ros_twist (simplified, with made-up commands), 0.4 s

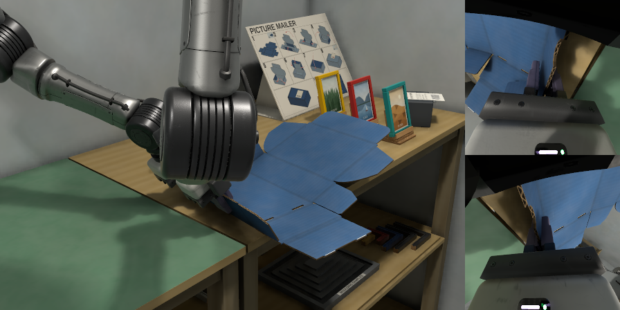R 238 -163 35, 41 -30 -86, 69 -51 51, 3. L 304 -76 34, 40 -30 -87, -70 51 -50, 14. Base. Camera -616 -434 488, 89 26 -37, 28 -96 -2

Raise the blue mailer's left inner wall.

right_twist: {linear: {x: 0.001, y: 0.002, z: 0.001}, angular: {x: 0.01, y: 0.01, z: 0.00}}
right_gripper: {position: 0.022}
left_twist: {linear: {x: 0.000, y: 0.000, z: 0.001}, angular: {x: 0.00, y: 0.00, z: 0.00}}
left_gripper: {position: 0.000}
cmd_vel: {linear: {x: 0.000, y: 0.000}, angular: {z: 0.000}}
